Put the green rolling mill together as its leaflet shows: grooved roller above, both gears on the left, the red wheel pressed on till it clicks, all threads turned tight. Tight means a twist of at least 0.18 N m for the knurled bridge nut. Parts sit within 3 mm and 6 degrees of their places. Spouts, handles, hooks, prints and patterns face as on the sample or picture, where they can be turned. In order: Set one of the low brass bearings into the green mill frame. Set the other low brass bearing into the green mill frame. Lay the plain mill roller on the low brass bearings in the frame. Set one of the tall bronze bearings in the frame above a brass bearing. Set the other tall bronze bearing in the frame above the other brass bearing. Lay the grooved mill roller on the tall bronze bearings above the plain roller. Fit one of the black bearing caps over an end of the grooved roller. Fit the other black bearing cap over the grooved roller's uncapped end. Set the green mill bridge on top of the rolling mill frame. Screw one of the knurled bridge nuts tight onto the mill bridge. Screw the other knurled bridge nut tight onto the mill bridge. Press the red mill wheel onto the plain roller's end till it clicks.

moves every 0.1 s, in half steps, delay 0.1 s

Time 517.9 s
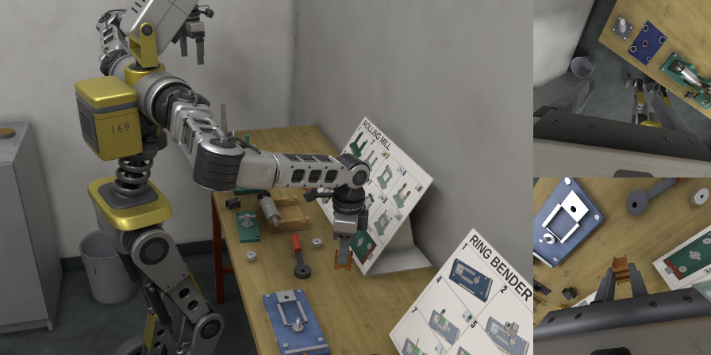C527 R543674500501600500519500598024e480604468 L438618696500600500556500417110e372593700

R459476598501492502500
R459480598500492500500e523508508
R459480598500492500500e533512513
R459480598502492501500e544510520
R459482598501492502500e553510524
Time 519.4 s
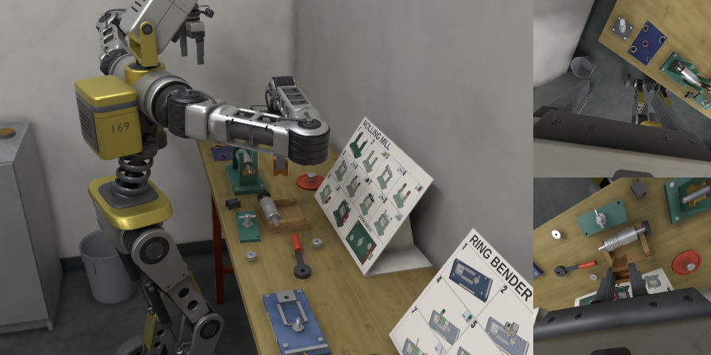C527 R509657582500600500494500600024e526609512 L438618696500600500556500417110e372593700

R457480599500490500500e533490624
R459480598500490500500e520492621
R459480598502492501500e505488620
R456480597502492501500
R456480597500492500500
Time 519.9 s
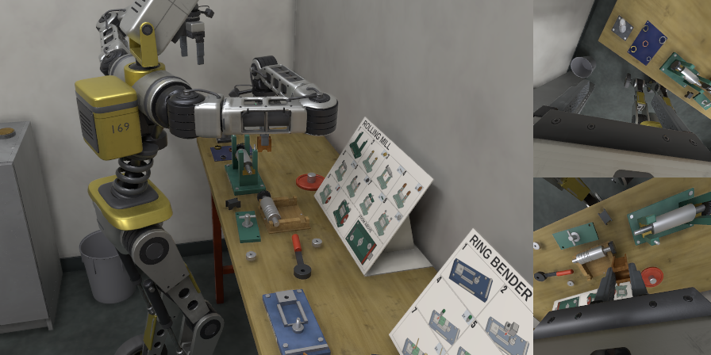C527 R497652609500600500486500599024e531606546 L438618696500600500556500417110e372593700

R459480598502492499500
R459482598502492499500
R459484598502492499500
R459490598500492500500
R458500596500494500500
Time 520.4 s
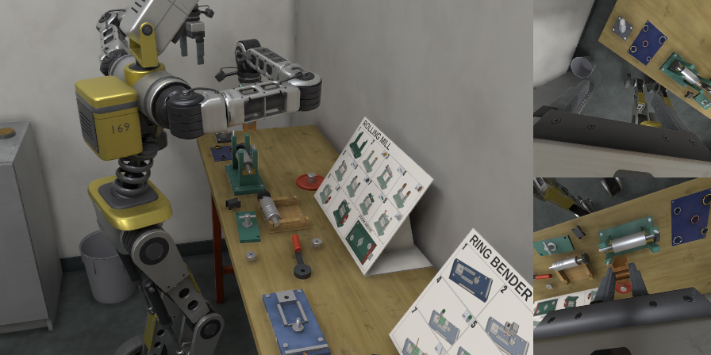C527 R486648636500600499479501598024e522602575 L438618696500600500556500417110e372593700

R462512589502496499500
R475526562
R488534531502498501500
R499524511
hold
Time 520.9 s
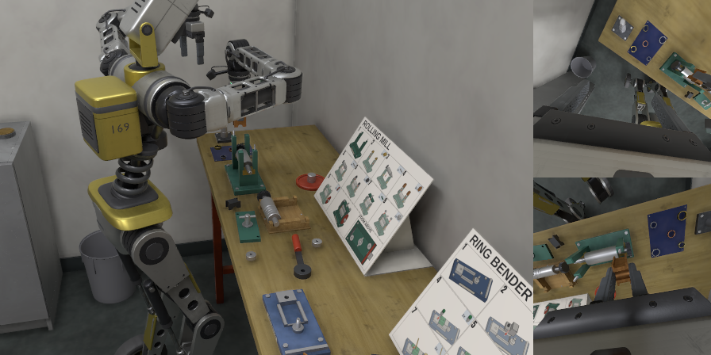C527 R479654650500600500477500597024e513605587 L438618696500600500556500417110e372593700

hold
hold
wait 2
R501518498
R501536498
R502536499
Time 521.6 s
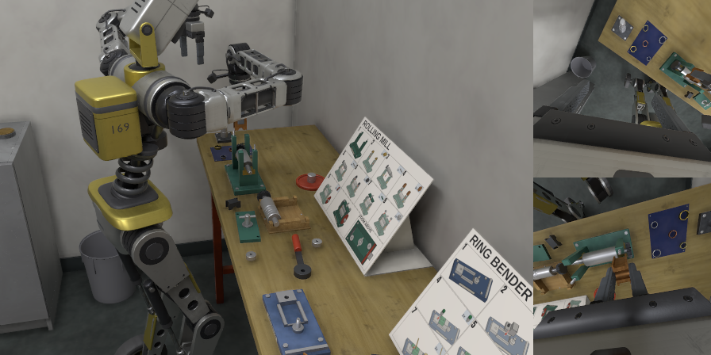C527 R480658650500600500477500597024e514607586 L438618696500600500556500417110e372593700

R500528500
R500528500
R500536500499500498500
R500548500
R500556500
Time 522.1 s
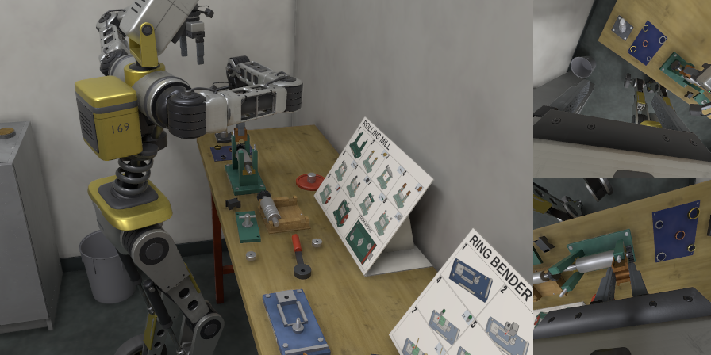C527 R480668650500600500477500597024e514612586 L438618696500600500556500417110e372593700

R500548500
R500532500
R500516500
hold
hold
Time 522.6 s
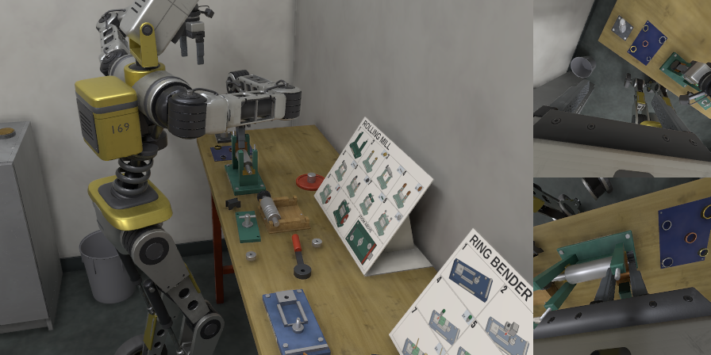C527 R480677650500600500476500597024e513616586 L438618696500600500556500417110e372593700

hold
R499500498500500500512
hold
hold
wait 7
R500482500
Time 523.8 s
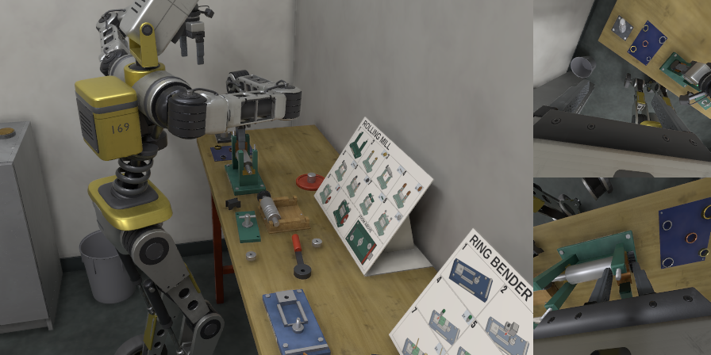C527 R480677650500600500477500597036e513616586 L438618696500600500556500417110e372593700

R500458500
R502430499
R502418493
R510444464
R517482432
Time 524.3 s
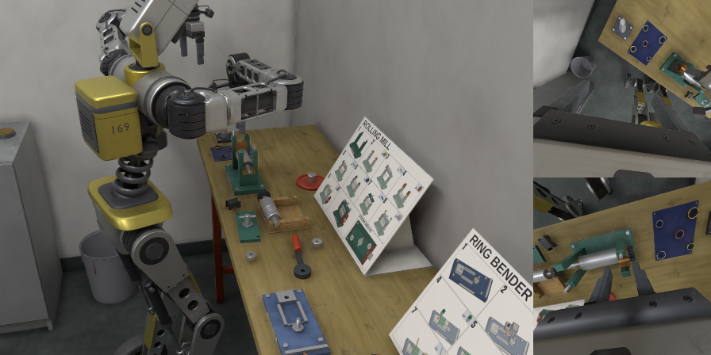C527 R481661647500600500476500597036e516608584 L438618696500600500556500417110e372593700

R520504433
R513510454
R506508477
hold
hold
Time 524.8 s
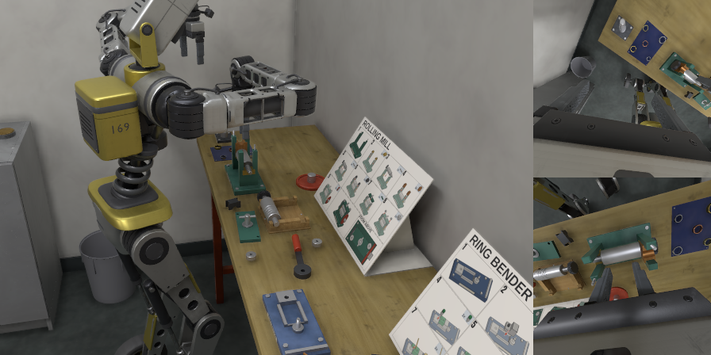C527 R484662636500600500477500597036e522609575 L438618696500600500556500417110e372593700

hold
B496500500
B484500500
B468500500
B455500499
B449500499
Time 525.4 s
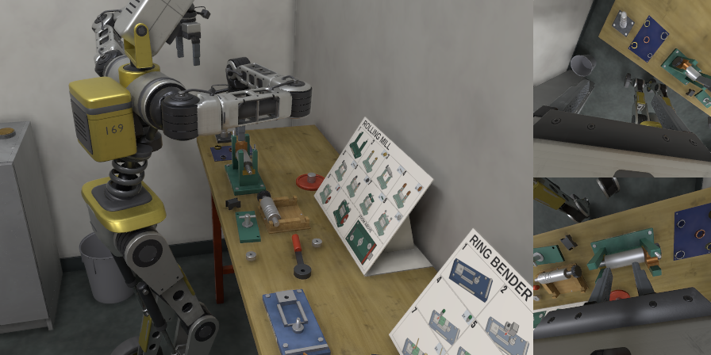C527 R476662631500600500477500597036e512609568 L430619691500600500556500417110e362593694

B450500499
B457500500
B469500500
B486500500
hold
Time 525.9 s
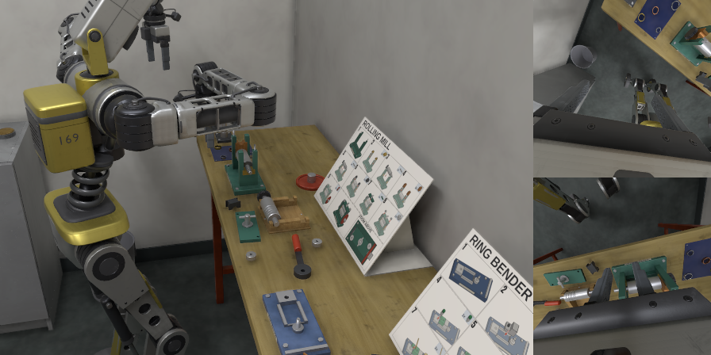C527 R456662618501600500477500597036e495609556 L411618677500600500556500417110e346593682

hold
hold
hold
hold
hold
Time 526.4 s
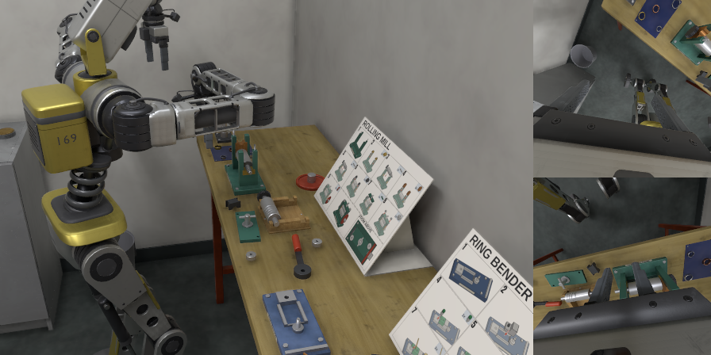C527 R457662618500600500477500597036e495609557 L412618678500600500556500417110e346593683

hold
hold
R509502481500502500510
R520504456500504500500
R532506432500508500500
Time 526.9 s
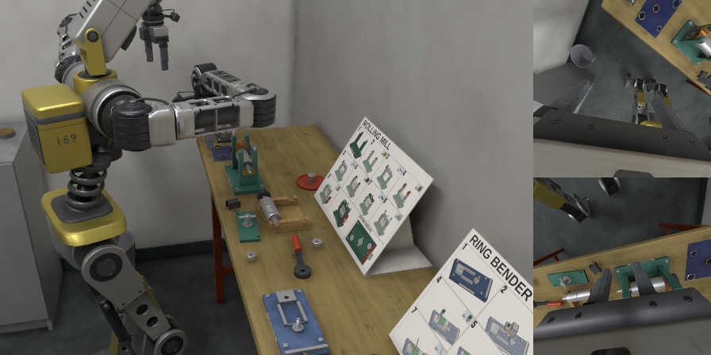C527 R459662614500600500478500598046e498609552 L412618678500600500556500417110e346593683

R539508415500512500500
R543510406500514500500
R544510403498514501500
R544510405498514501500
R544510405500516500500
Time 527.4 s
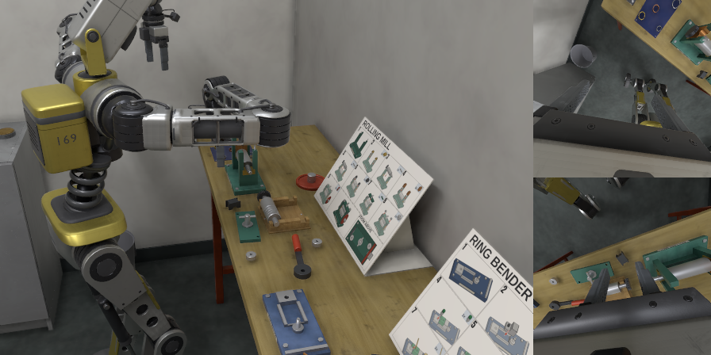C527 R471665588500600500491500600046e505611524 L412618678500600500556500417110e346593683

R544510405500516500500
R544510403498518501500
R544510403498518501500
R542510404498518501500
R540510404498518501500
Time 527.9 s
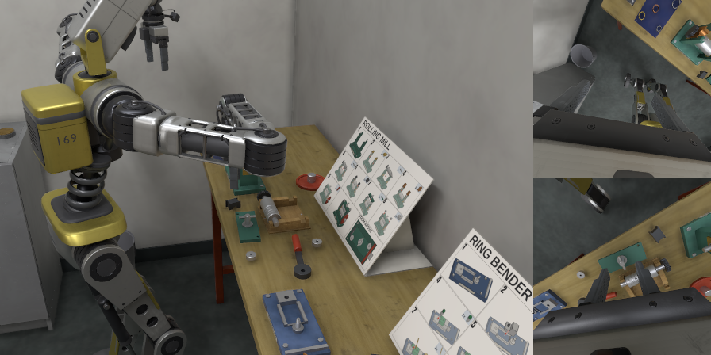C527 R483668562500600500507500600046e498611491 L412618678500600500556500417110e346593683

R539510402499520498500
R539510402499520498500
R537512401498520501500
R537512401500520500500
R537510401500520500500
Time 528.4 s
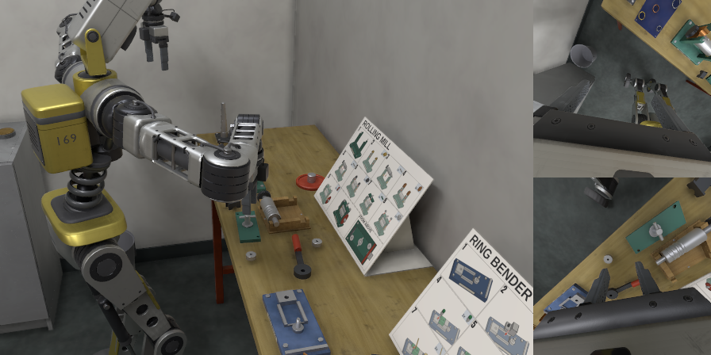C527 R493671534500600501526499597046e478609464 L412618678500600500556500417110e346593683

R534508400498520501500
R533510400498520501500e423490452 Le500500500
R530510399500520500500e425494460
R530510399499520498500e433494470
R528510400499520498500
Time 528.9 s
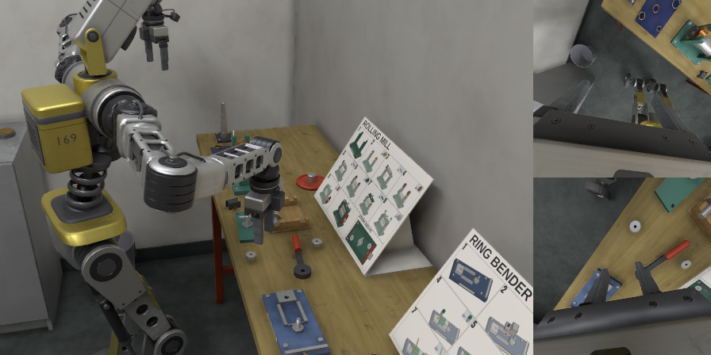C527 R502673506500600500544500590046e457606451 L412618678500600500556500417110e346593683

R528512400498520501500
R530510399498520501500
R528510400500518500500e468500491
R528510398500518500500e470502492
R528510400499518498500e484502496
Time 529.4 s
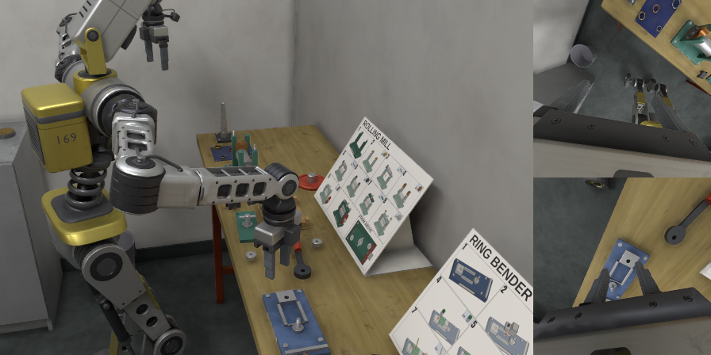C527 R510676478500600501560500580046e446604448 L412618678500600500556500417110e346593683

R528510400498516501500
R530510399498514501500
R528514400500514500500
R529514401499514498500e518512503
R529516401498514499500
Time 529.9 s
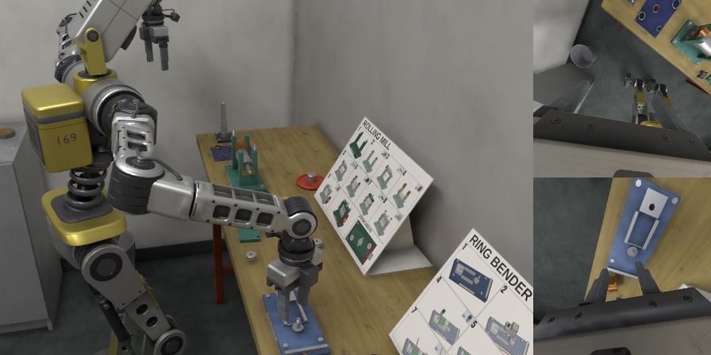C527 R517680450500600501571500571046e448605448 L412618678500600500556500417110e346593683

R527520408498512499500
R520526433500508500500
R513526461
R507516483
R501504496498500499500
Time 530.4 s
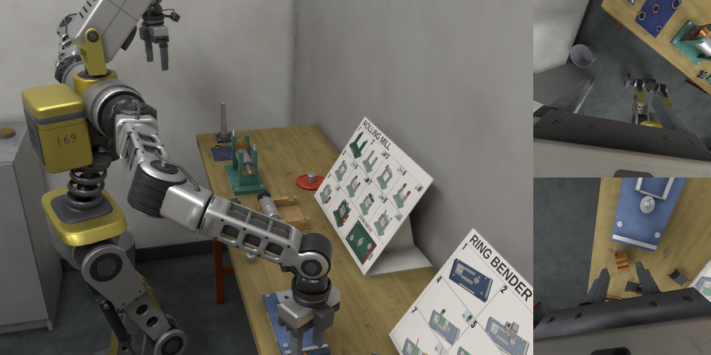C527 R522686435499600501575500566046e456607451 L412618678500600500556500417110e346593683

hold
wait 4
R501500502
R501502502
hold
hold
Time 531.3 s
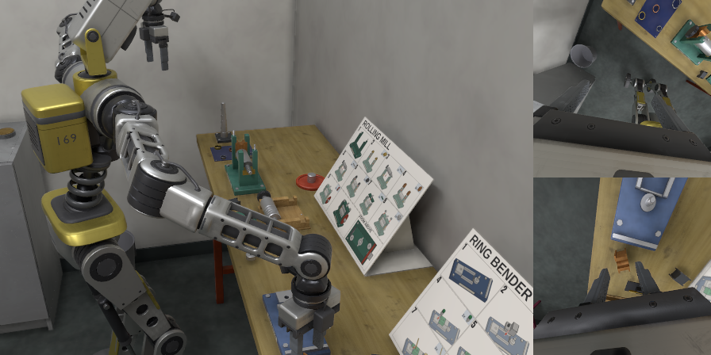C527 R522686435500600500575500566046e455607450 L412618678500600500556500417110e346593683

hold
R501520502
R502540501502502499500
R502544499
R500536500
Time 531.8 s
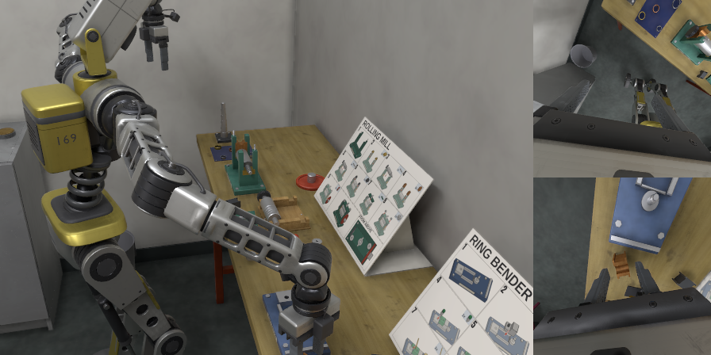C527 R522692435500600501576500566046e458608452 L412618678500600500556500417110e346593683

R500520500
R500506500
hold
R500500500500500500475
hold
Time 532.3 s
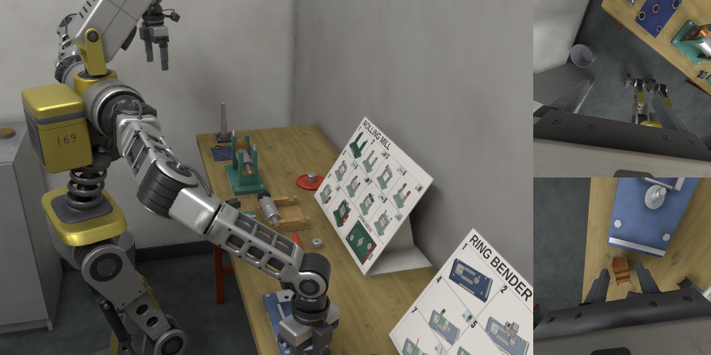C527 R522695435500600500576499566046e459608452 L412618678500600500556500417110e346593683

R500500500
hold
hold
R500500500500500500496
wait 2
R501478502
R498452509e474498489
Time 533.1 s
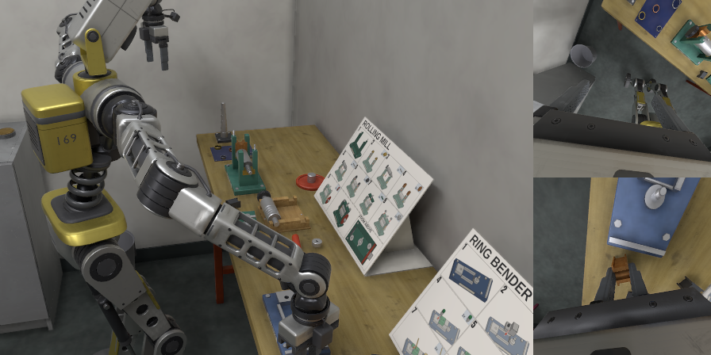C527 R522695435500600500575500566024e459608452 L412618678500600500556500417110e346593683

R493434531500496500500
R488424558500492500500
R484434580500488500500
R482450593501486502500e470492492
R480464600501486502500e482500495
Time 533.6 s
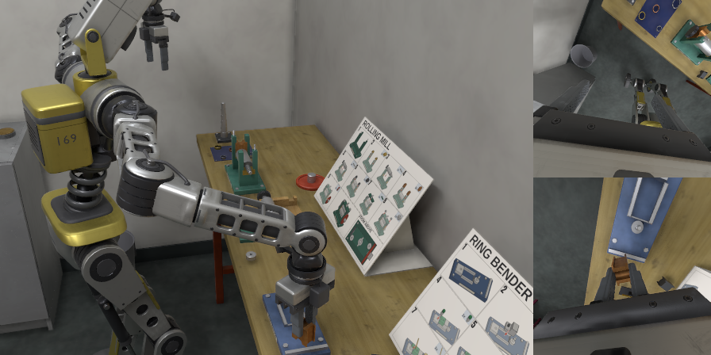C527 R519678449500600500571500571024e448605448 L412618678500600500556500417110e346593683

R481474604502484499500
R480480606502484499500
R478482607501484502500
R480484606501482502500
R480484606500480500500e527510506
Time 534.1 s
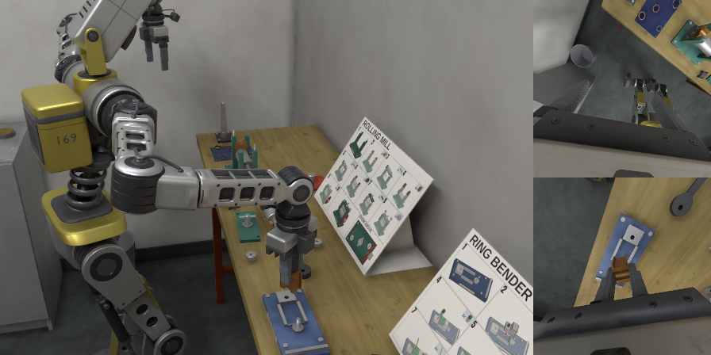C527 R514671478500600500559500581024e450604449 L412618678500600500556500417110e346593683

R480484606502480499500
R480482606502480499500
R479484604501480502500
R479484604501480502500
R480482606500478500500
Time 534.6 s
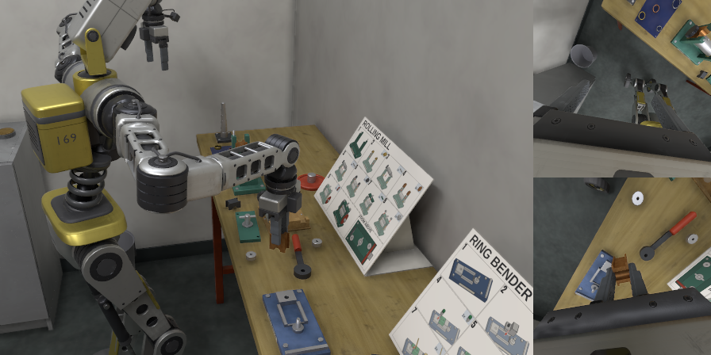C527 R508667507500600500543500590024e463606454 L412618678500600500556500417110e346593683

R480482606500478500500
R480484606502480499500
R479484604502480499500
R479482604500478500500
R480482606500478500500
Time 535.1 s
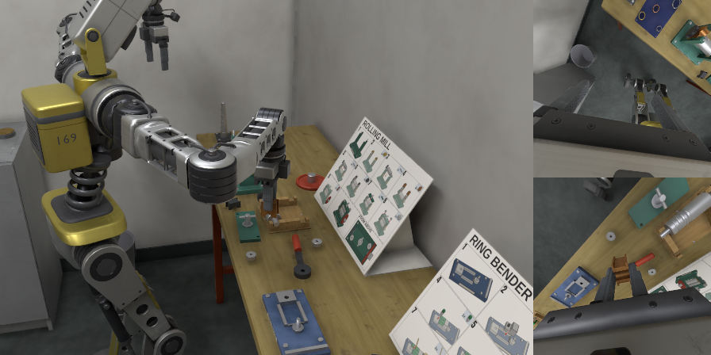C527 R503662536500600500523500597024e484608470 L412618678500600500556500417110e346593683

R480484606501480502500e569500590 Le500502500
R479482604502480501500e561492597
R479482604502480499500
R477484605500480500500
R480484606500482500500
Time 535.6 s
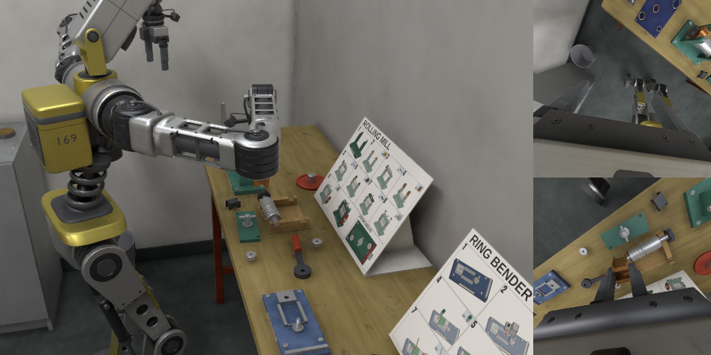C527 R497658566500600500504500600024e501608497 L412618678500600500556500417110e346593683

R480482606502482499500
R479482604502482499500
R479482604502484499500
R480484606500484500500
R480486606500484500500
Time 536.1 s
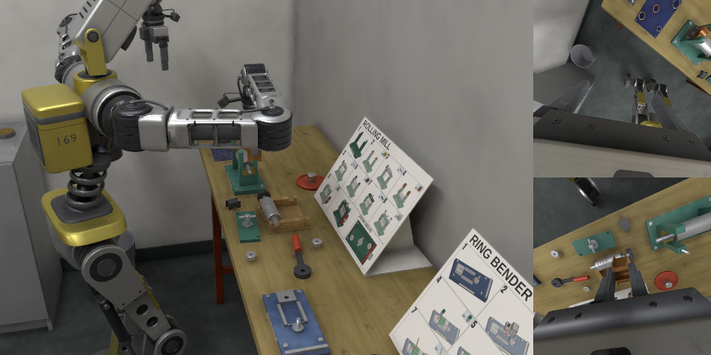C527 R492653595500600500487500599024e504606528 L412618678500600500556500417110e346593683

R479490604502486499500
R480496598502488499500
R487508573502492499500
R494516543
R499512517
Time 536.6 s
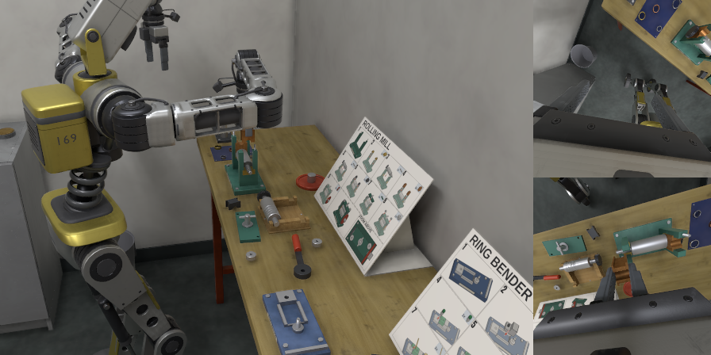C527 R487653620500600500477500597024e499606549 L412618678500600500556500417110e346593683

hold
R500500500
hold
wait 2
R501518498500498500500
R501536498
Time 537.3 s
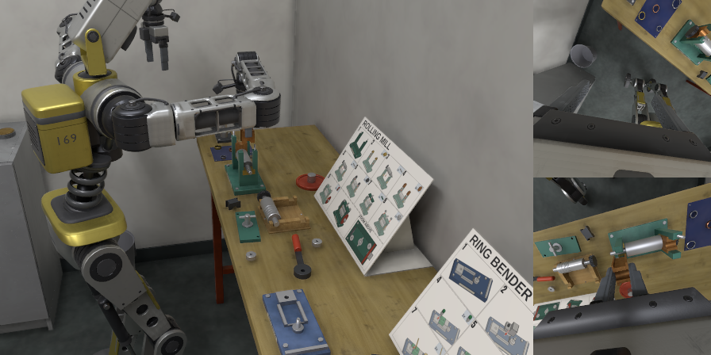C527 R487655621500600501477499597024e499607550 L412618678500600500556500417110e346593683

R501536498
R502528499
R499530498
R500538500
R500548500
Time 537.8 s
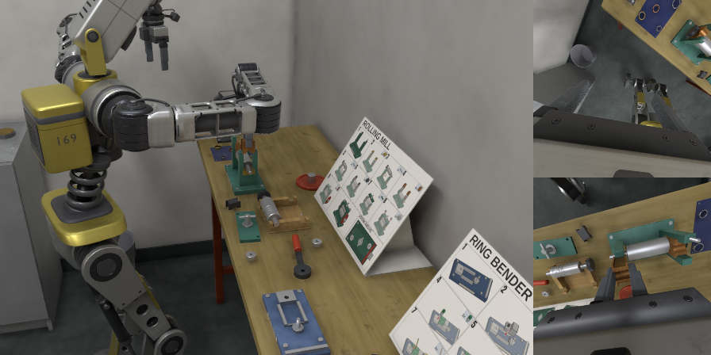C527 R487665621500600500476500597024e499612549 L412618678500600500556500417110e346593683

R500554500
R500548500
R500534500
R500516500
hold
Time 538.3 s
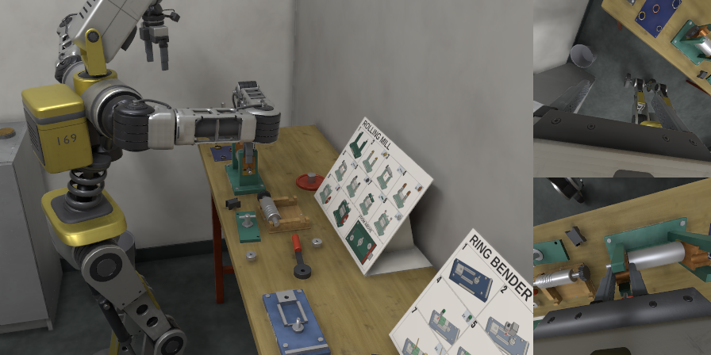C527 R487677621500600500476500597024e498617549 L412618678500600500556500417110e346593683

hold
R500500500498500501512
hold
hold
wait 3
R500478500502500499521
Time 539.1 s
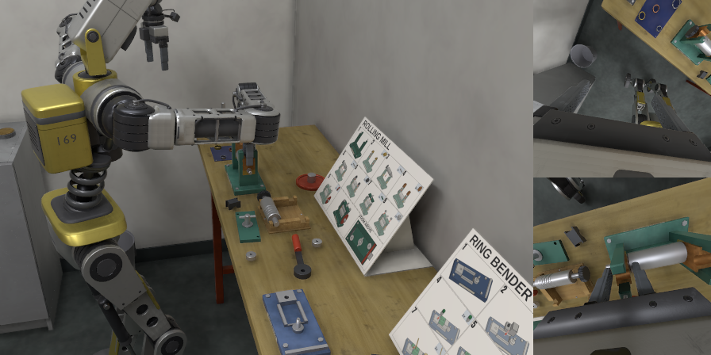C527 R487677621500600500476500597036e498617550 L412618678500600500556500417110e346593683

R500452500
R501424498
R504412493498504501500
R511436474498516501500
R516472457500528500500
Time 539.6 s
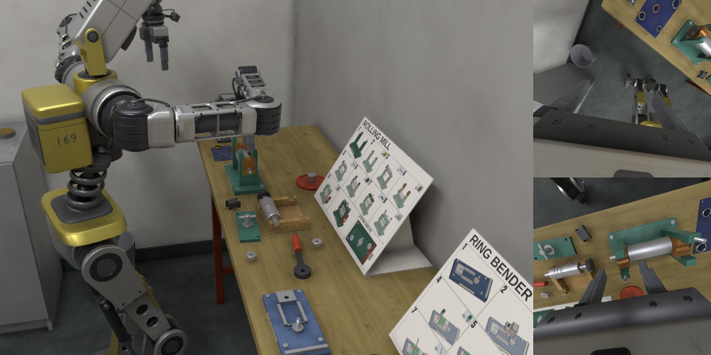C527 R488660619500600500479500598057e500609547 L412618678500600500556500417110e346593683

R519496452500536500500e517492453
R518506457500538500500
R516512462500536500500
R514514464498536501500
R515514466498536501500
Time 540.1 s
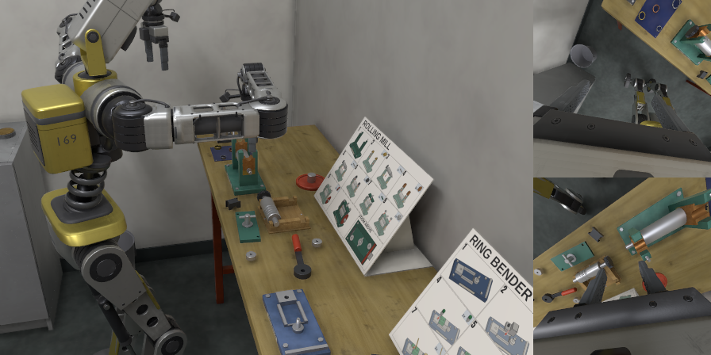C527 R492660607500600500512500599057e503609535 L412618678500600500556500417110e346593683

R513514467500538500500
R511514467500538500500
R512514469500536500500
R512514471500536500500
R512514471500536500500
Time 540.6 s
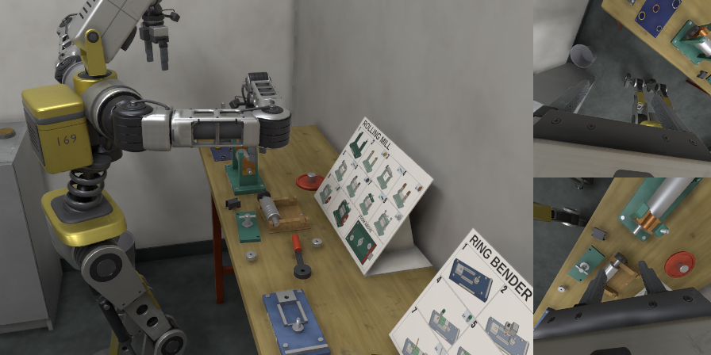C527 R496664598500600500546500589057e504611526 L412618678500600500556500417110e346593683

R512516471500536500500
R512516469500536500500
R512516469500536500500
R512518471500536500500
R512520471500538500500
